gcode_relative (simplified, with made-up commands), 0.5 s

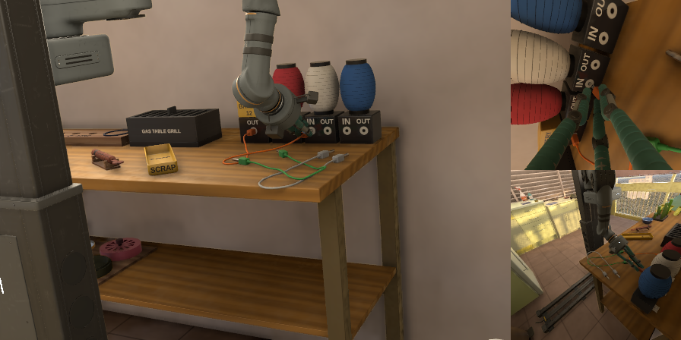R 610 -277 831, 86 1 -50, -24 -87 -44, 19. Base. Camera -820 -916 1127, 85 47 -24, 46 -88 -10

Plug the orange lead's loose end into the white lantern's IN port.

G91 G1 X21.2 Y0.4 Z0.2 A0.0 B0.0 C0.0 S0.4
